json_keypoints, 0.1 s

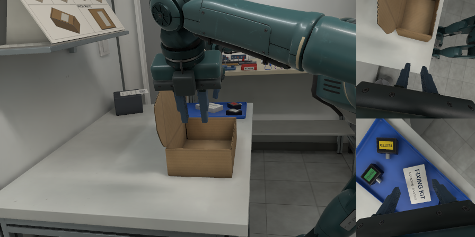R 495 -350 52, 18 -12 -98, -57 -82 0, 76. L 415 328 201, 0 -38 -92, -100 -2 0, 26. Base. Camera 298 901 387, 24 -92 -31, -97 -23 -8
{"right": {"points": [472.9, -335.4, 169.1, 522.1, -310.7, 52.2, 467.2, -389.1, 51.7]}, "left": {"points": [414.2, 374.0, 312.0, 391.5, 327.5, 201.4, 437.5, 328.3, 201.2]}, "base": [0.0, 0.0, 0.000]}

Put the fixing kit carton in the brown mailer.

{"right": {"points": [470.7, -337.1, 143.0, 520.3, -312.8, 26.2, 464.9, -390.8, 25.7]}, "left": {"points": [414.4, 373.7, 312.0, 391.7, 327.2, 201.3, 437.7, 328.0, 201.1]}, "base": [0.2, 0.0, 0.000]}
